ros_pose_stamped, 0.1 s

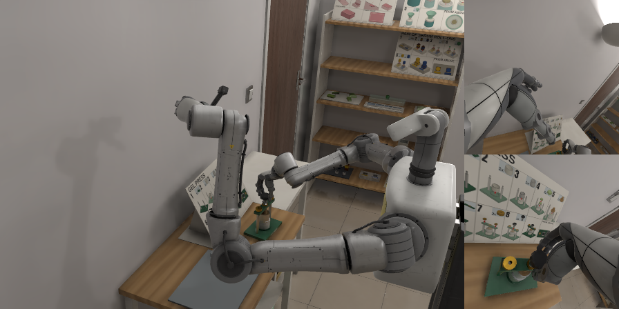R 637 -460 182, -1 -1 -100, 80 -60 0, 43, tips 14 21 134, 27 80 136, 7 80 136, -11 46 62. L 650 109 768, -4 -89 -45, -98 13 -16, 104, tips 9 10 133, 25 -112 135, 7 -113 135, -11 -113 131. Base. Camera 101 1242 1252, 34 -83 -44, -92 -39 3
right_pose: {position: {x: 0.6371, y: -0.4602, z: 0.1816}, orientation: {x: 0.894, y: 0.447, z: -0.009, w: 0.004}}
right_gripper: {position: 0.0431}
right_thumb: {thumb_x: 0.0137, thumb_y: 0.0210, thumb_z: 0.1340}
right_index: {index_x: 0.0265, index_y: 0.0802, index_z: 0.1356}
right_middle: {middle_x: 0.0069, middle_y: 0.0803, middle_z: 0.1356}
right_ring: {ring_x: -0.0106, ring_y: 0.0460, ring_z: 0.0622}
left_pose: {position: {x: 0.6503, y: 0.1087, z: 0.7678}, orientation: {x: 0.531, y: -0.666, z: 0.393, w: 0.346}}
left_gripper: {position: 0.1037}
left_thumb: {thumb_x: 0.0088, thumb_y: 0.0099, thumb_z: 0.1331}
left_index: {index_x: 0.0249, index_y: -0.1125, index_z: 0.1348}
left_middle: {middle_x: 0.0065, middle_y: -0.1126, middle_z: 0.1353}
left_ring: {ring_x: -0.0114, ring_y: -0.1133, ring_z: 0.1313}
base: {forward: 0.0000, left: 0.0000, turn_left: 0.000}

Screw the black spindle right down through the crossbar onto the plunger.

right_pose: {position: {x: 0.6366, y: -0.4608, z: 0.1823}, orientation: {x: 0.754, y: 0.656, z: -0.008, w: 0.000}}
right_gripper: {position: 0.0507}
right_thumb: {thumb_x: 0.0127, thumb_y: 0.0166, thumb_z: 0.1340}
right_index: {index_x: 0.0260, index_y: 0.0847, index_z: 0.1356}
right_middle: {middle_x: 0.0069, middle_y: 0.0852, middle_z: 0.1356}
right_ring: {ring_x: -0.0106, ring_y: 0.0450, ring_z: 0.0643}
left_pose: {position: {x: 0.6509, y: 0.1080, z: 0.7676}, orientation: {x: 0.531, y: -0.665, z: 0.394, w: 0.347}}
